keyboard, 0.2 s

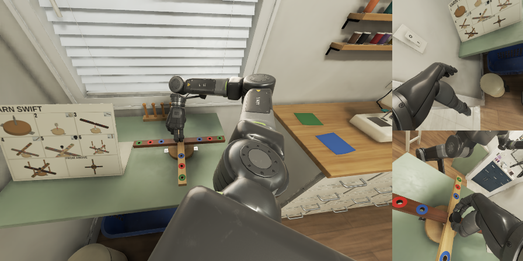R -54 464 444, 0 100 0, -10 0 -100, 24, tips 14 27 124, 24 66 125, 5 66 124, -10 43 56, -22 42 50. L -481 342 -167, 1 100 0, 61 0 -79, 96, tips 15 12 123, 21 -106 124, 4 -106 125, -13 -107 122, -28 -104 102. Base. Head -62 43. Camera 1383, 3 69 72, 100 -4 0

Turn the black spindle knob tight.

R> e7 x15
